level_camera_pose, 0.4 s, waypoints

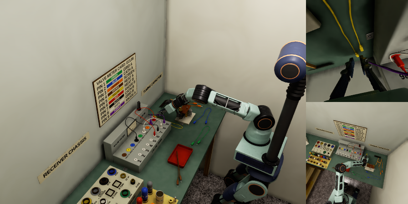R 43 1172 1564, -60 71 37, -53 0 -85, 23. Base. Camera 1226, 0 56 83, 100 0 0
R511793641440571537447500415023 B500500500

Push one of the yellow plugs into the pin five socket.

R505800645437571531455500410023
